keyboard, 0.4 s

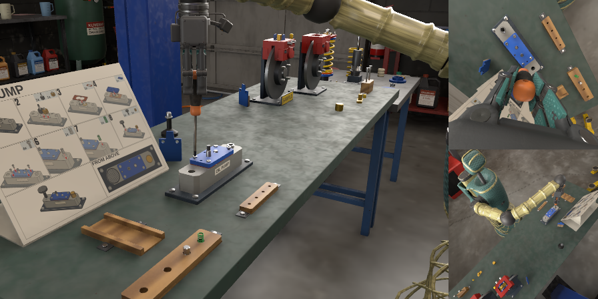R -65 207 954, 0 100 0, 7 0 -100, 31. Camera 453, 0 36 93, 100 0 0

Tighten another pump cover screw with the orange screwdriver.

> s2 e45 x8
